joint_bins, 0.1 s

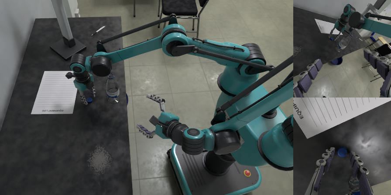R joints 15 74 114 0 90 34, 744 -374 30, 0 0 -100, -76 -65 0, 46. L joints -8 25 151 61 61 -26, 532 -91 247, 37 -82 -43, -46 -57 68, 116. Torso joints 133. Camera 681 338 976, -20 -55 -81, -96 29 4

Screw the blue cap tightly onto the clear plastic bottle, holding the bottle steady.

128 128 128 128 128 128 100 128 128 128 128 128 128 255 128
